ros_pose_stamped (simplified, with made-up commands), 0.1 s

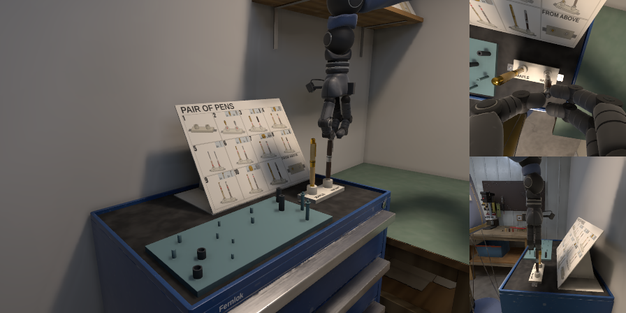R 618 -423 161, 0 -1 -100, -2 -100 1, 2, tips 0 -14 158, 15 12 161, -15 8 159. Base. Camera 304 400 312, 62 -75 -23, -77 -63 -2
pose: {position: {x: 0.6177, y: -0.4226, z: 0.1615}, orientation: {x: 1.000, y: -0.009, z: 0.002, w: 0.003}}
gripper: {position: 0.0020}
thumb: {thumb_x: 0.0000, thumb_y: -0.0144, thumb_z: 0.1582}
index: {index_x: 0.0152, index_y: 0.0124, index_z: 0.1608}
middle: {middle_x: -0.0152, middle_y: 0.0077, middle_z: 0.1587}
base: {forward: 0.0000, left: 0.0000, turn_left: 0.000}

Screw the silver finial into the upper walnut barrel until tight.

pose: {position: {x: 0.6185, y: -0.4198, z: 0.1609}, orientation: {x: 0.979, y: -0.204, z: 0.001, w: 0.003}}
gripper: {position: 0.0000}
thumb: {thumb_x: 0.0000, thumb_y: -0.0116, thumb_z: 0.1565}
index: {index_x: 0.0152, index_y: 0.0078, index_z: 0.1592}
middle: {middle_x: -0.0152, middle_y: 0.0076, middle_z: 0.1588}
